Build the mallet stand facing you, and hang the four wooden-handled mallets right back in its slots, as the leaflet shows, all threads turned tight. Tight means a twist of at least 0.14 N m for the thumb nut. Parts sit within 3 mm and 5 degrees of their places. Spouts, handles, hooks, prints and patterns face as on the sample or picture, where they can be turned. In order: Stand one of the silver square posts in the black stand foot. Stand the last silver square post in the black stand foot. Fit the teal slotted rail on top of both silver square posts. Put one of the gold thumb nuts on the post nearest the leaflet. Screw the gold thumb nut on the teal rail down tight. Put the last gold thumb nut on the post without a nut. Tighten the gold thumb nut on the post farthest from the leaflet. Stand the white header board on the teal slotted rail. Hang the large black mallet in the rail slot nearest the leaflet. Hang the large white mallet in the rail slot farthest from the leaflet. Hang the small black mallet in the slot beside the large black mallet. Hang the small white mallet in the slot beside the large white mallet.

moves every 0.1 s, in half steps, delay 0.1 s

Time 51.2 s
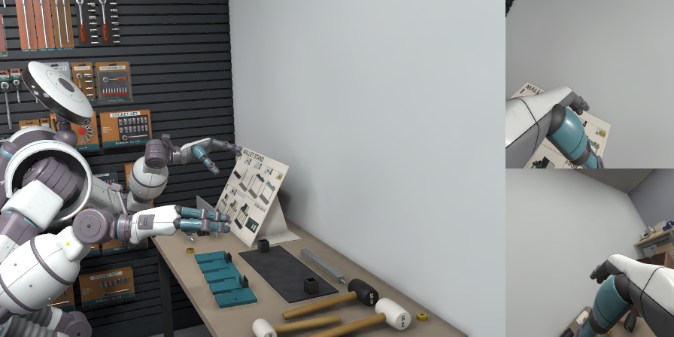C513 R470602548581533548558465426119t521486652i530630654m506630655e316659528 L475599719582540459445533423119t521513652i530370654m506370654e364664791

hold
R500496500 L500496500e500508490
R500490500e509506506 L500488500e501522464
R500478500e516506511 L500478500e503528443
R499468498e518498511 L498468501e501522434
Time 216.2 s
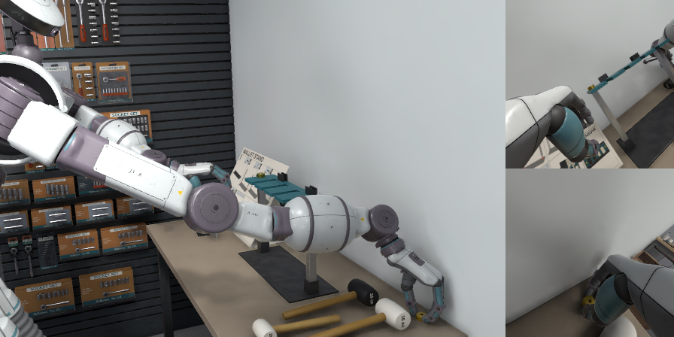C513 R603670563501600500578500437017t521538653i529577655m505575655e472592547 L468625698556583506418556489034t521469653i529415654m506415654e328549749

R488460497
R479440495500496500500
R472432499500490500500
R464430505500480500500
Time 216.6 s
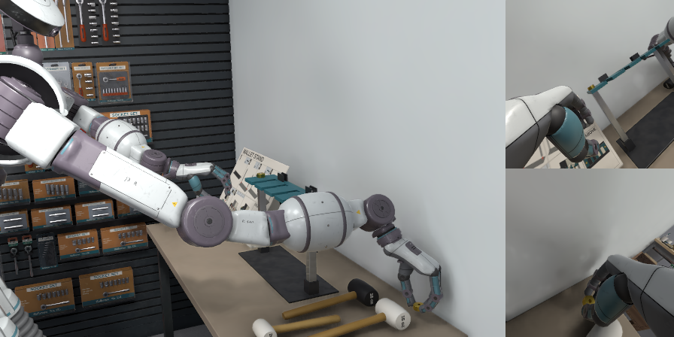C513 R599659562501600500580499439017t521538653i530576654m505575655e467601540 L468625698556583506418556490034t521469653i529415654m506415654e328549749

R458432511501472502500
R456438518501466502500
R457442519501462502500
R458446524500458503500
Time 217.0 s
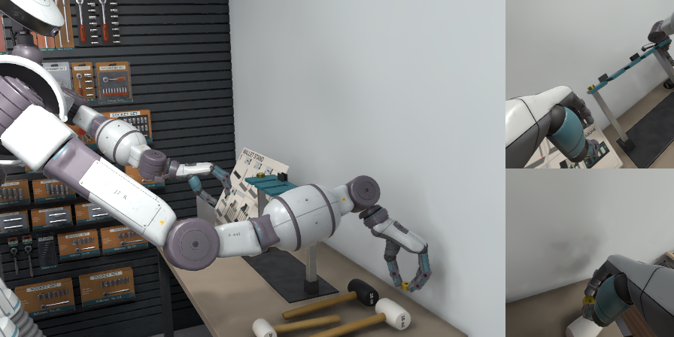C513 R591646565501600501591499458017t521538653i530576654m505575655e460610531 L468625698556583506418556490034t521469653i529415654m506415654e328549749

R459446523500456503500
R462448523501458502500
R462452523503458500500e491506457
R465454523501458502500
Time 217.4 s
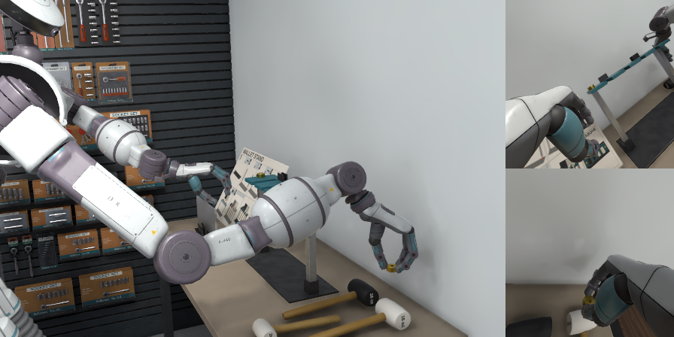C513 R583636570501600500599499485017t521538653i530576654m505575655e457613523 L468625698556583506418556490034t521469653i529415654m506415654e328549749

R467454522501458502500
R467456522501458502500
R468458524501458502500
R469458523501458502500
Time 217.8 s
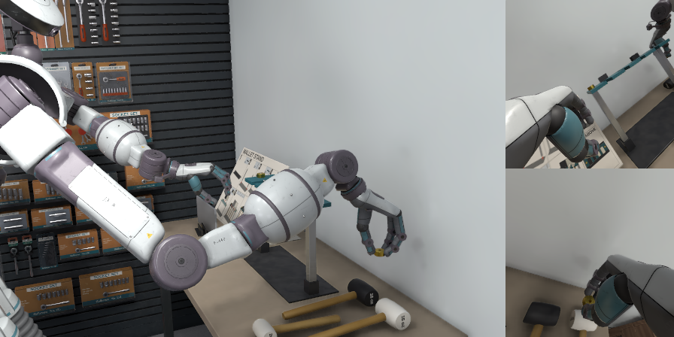C513 R576627574501600500599499514017t521538653i530576654m505575655e456613517 L468625698556583506418556490034t521469653i529415654m506415654e328549749

R471460521501458502500
R471462521503458500500
R472462523503458500500
R472462523501458502500
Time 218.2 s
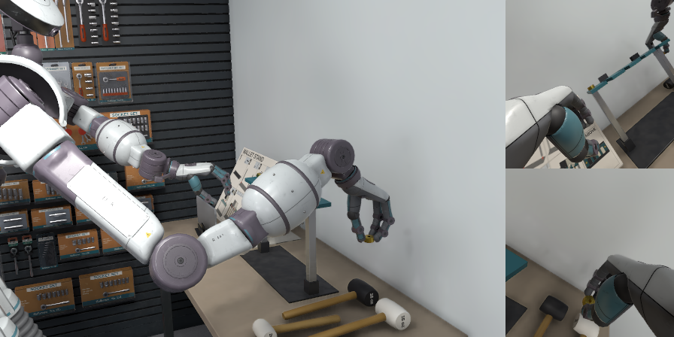C513 R570620579501600500591499542017t521538653i530576654m505575655e457611513 L468625698556583506418556490034t521469653i529415654m506415654e328549749

R473464525501458502500
R475466523501458502500
R475468521501460502500
R485478514501474502500
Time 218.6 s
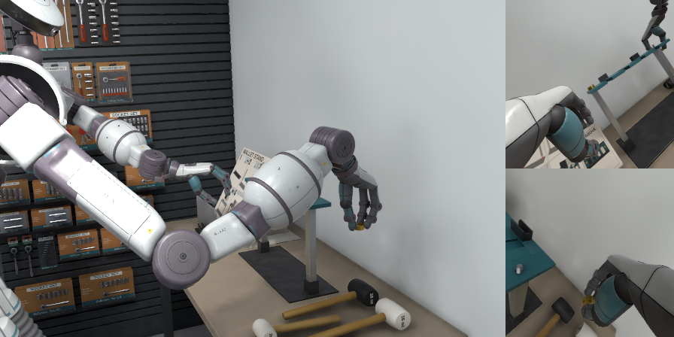C513 R565613583501600500576499565017t521538653i530576654m505575655e460608511 L468625698556583506418556489034t521469653i529415654m506415654e328549749

hold
R500500503
hold
hold
hold
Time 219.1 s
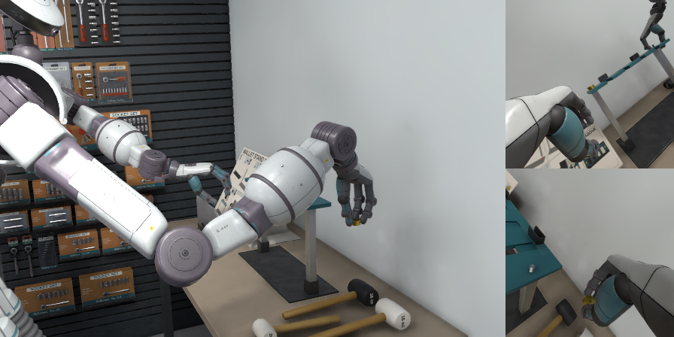C513 R564612584500600501573499569017t521538653i530576654m505575655e461607511 L468625698556583506418556490034t521469653i529415654m506415654e328549749

R489488508500484500500
R479476518500468500500
R472468523499458498500
R472470523500458500500
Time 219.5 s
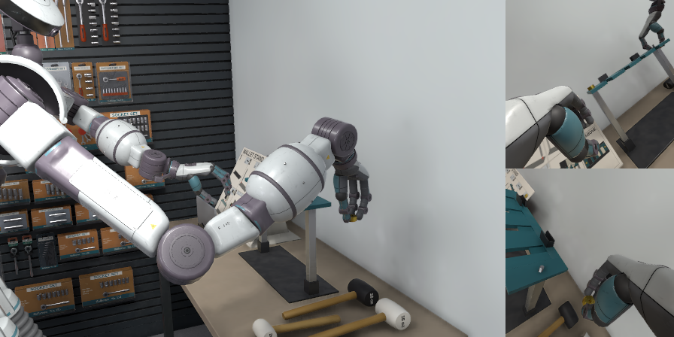C513 R560608587501600500560499580017t521538653i530576654m505575655e462605511 L468625698556583506418556490034t521469653i529415654m506415654e328549749

R472472523500458500500
R472472523500458500500
R469474523500458500500
R468474524501458502500
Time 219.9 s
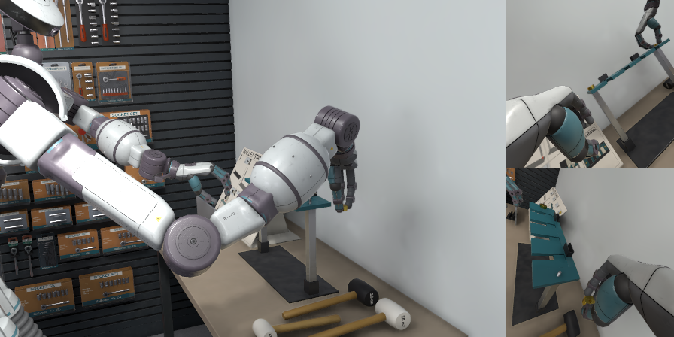C513 R555603592501600500534500594017t521538653i530576654m505575655e466601512 L468625698556583506418556490034t521469653i529415654m506415654e328549749

R469474525501458502500
R469474525500458500500
R466476525498460501500
R465476526498460501500
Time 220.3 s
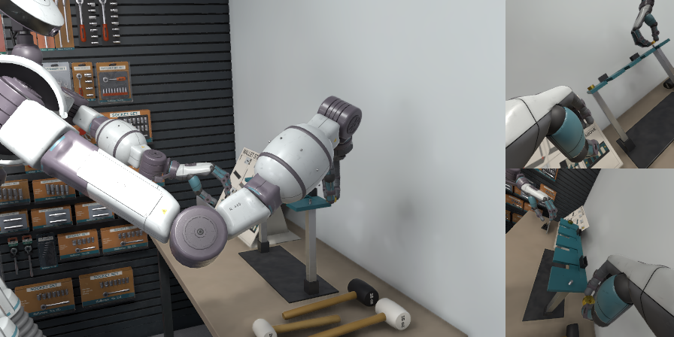C513 R549599596502600501509499600017t521539653i530576654m505575655e468598515 L468625698556583506418556490034t521469653i529415654m506415654e328549749

R463478525500458503500
R463478525501458502500
R465482523500462500500e517476513
R467486522498466501500e519472499
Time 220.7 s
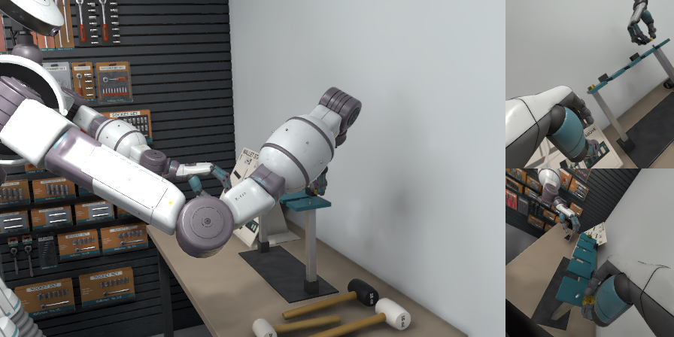C513 R541594602501600501478500598017t521539653i530576654m505575655e472593519 L468625698556583506418556489034t521469653i529415654m506415654e328549749

R472498516498474501500e516474491
R483510510500482503500e509484488
R492518506501490502500e502492486
R497522502e499496486
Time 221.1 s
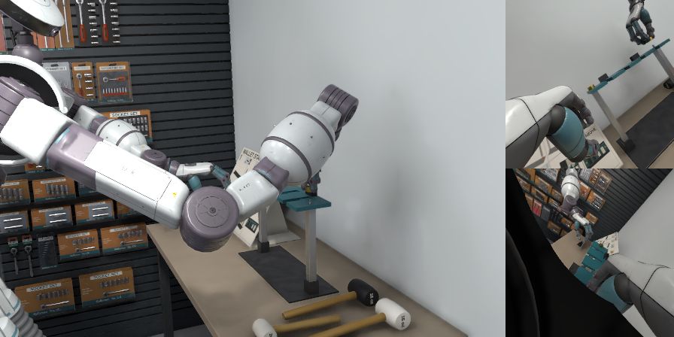C513 R537595604501600500464500593017t521539653i530576654m505575655e474589517 L468625698556583506418556490034t521469653i529415654m506415654e328549749

R499520498500500500500e498500487
R500512500
hold
R500500500
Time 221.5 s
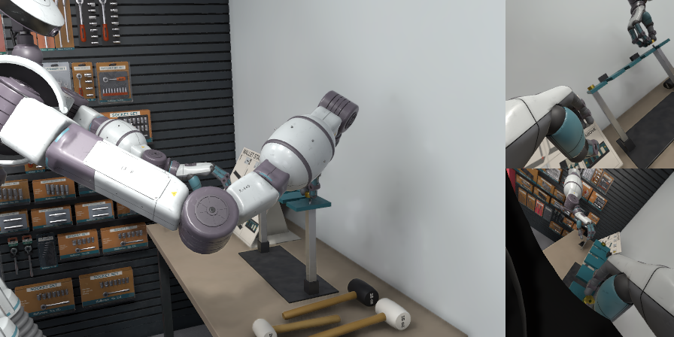C513 R537598604501600500464501593017t521539653i530576654m505575655e474589516 L468625697556583506418556490034t521469653i529415654m506415654e328549749

hold
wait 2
R500500500
R500502500
R500504500500500503500
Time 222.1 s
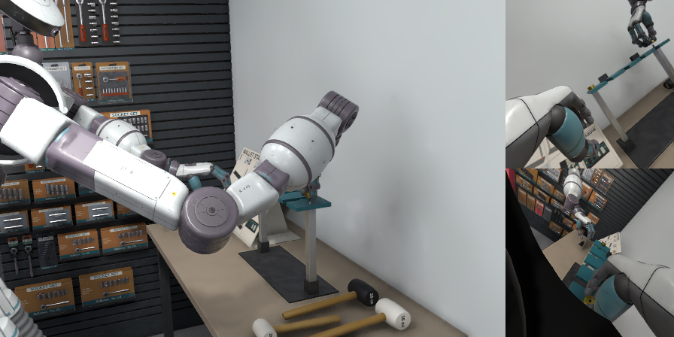C513 R537598604501600500464500593017t521539653i530576654m505575655e474589515 L468625698556583506418556490034t521469653i529415654m506415654e328549749

R499504498
R500506497
R500506497
R500508500
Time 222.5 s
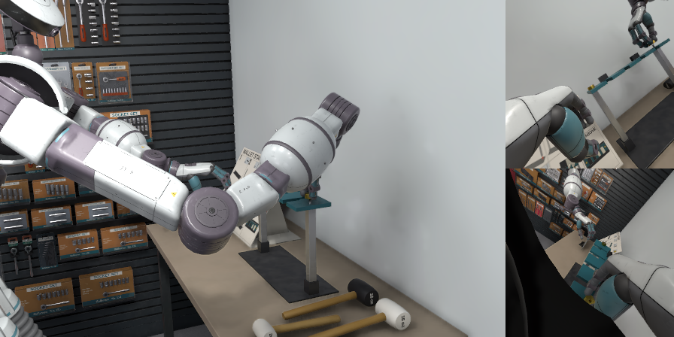C513 R537599604500600500464500593017t521538653i530576654m505575655e474590515 L468625698556583506418556490034t521469653i529415654m506415654e328549749

R500510500
R500512500
R500510500
R500508500
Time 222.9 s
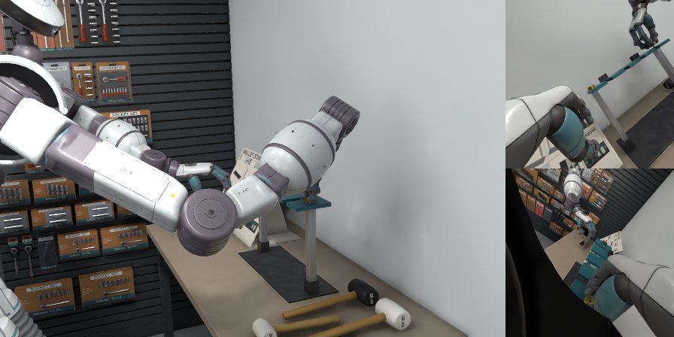C513 R537601604500600500464500593017t521538653i530576654m505575655e473590515 L468625698556583506418556489034t521469653i529415654m506415654e328549749

R500506500
R500500500
hold
hold
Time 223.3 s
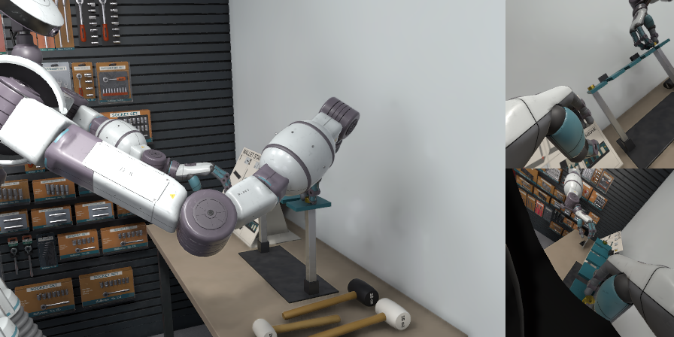C513 R537602604500600500464500593017t521539653i530576654m505575655e473591515 L468625698556583506418556489034t521469653i529415654m506415654e328549749

hold
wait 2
R500500500500506500500
R500500500500530500500t501516495i499490497
R498500501500558500500
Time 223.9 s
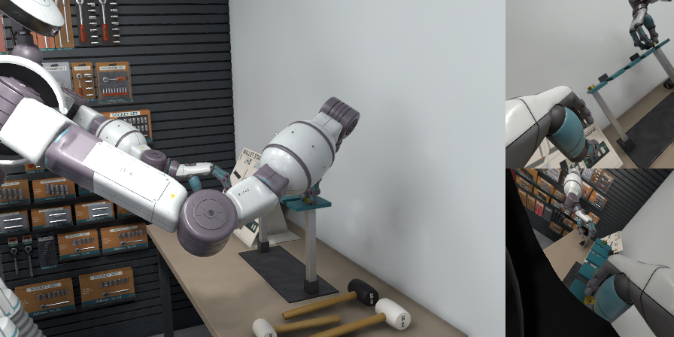C513 R537602604500600500465500594017t521539653i530576654m505575655e473591515 L468625698556583506418556490034t521469653i529415654m506415654e328549749

R497500500500582500500t501515496i499491498
R498500501500596500500
R498500501499604498500
R498500504499606498500t502514496m501495498e464544485
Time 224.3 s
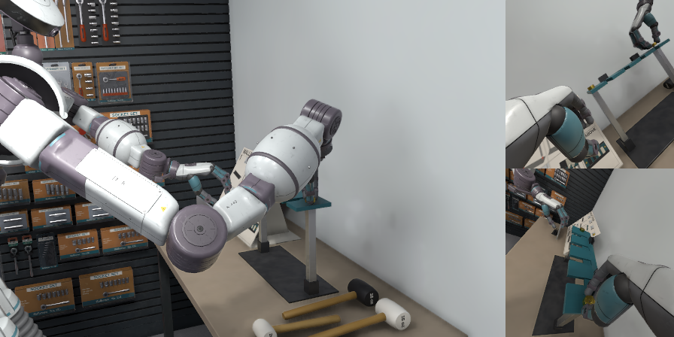C513 R537602604499600499515501599017t521539653i529577655m505575655e467597507 L468625697556583506418556490034t521469653i529415654m506415654e328549749

R500500503500606497500t502513496i500492497
R500500503500606497500t502512497i500492498
R500500503499606498500t501511497i500493498m500496498
R500500503499606498500t501513497i500492498
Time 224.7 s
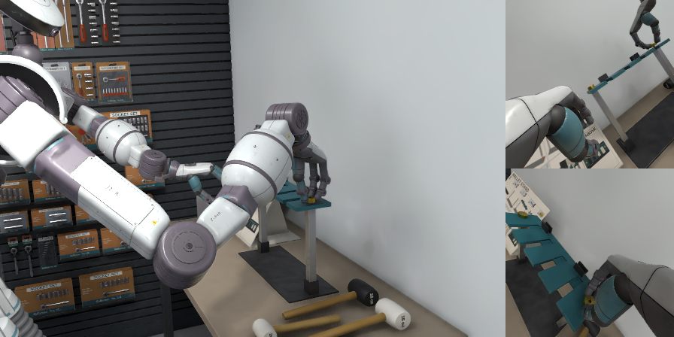C513 R537602604499600500582501557017t521538653i530577655m506575655e461606510 L468625698556583506418556490034t521469653i529415654m506415654e328549749

R501500504496606498500
R502500503496600498500
R501500504496572498500
R501500502497542500500
